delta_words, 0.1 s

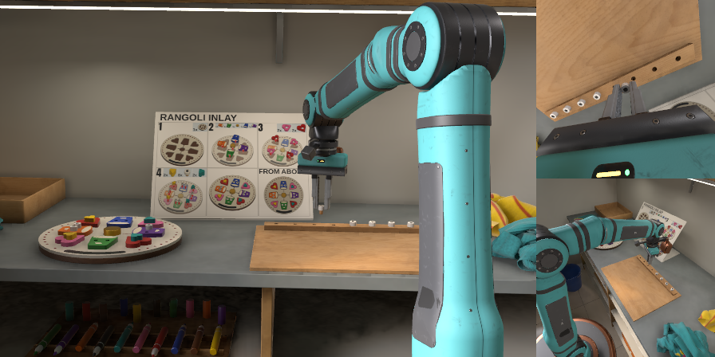R 132 329 1393, 0 100 0, -97 0 26, 15. Camera 404, 0 19 98, 100 -2 0

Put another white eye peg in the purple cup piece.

R left 84 up 1 near 22 cw 3 close 1
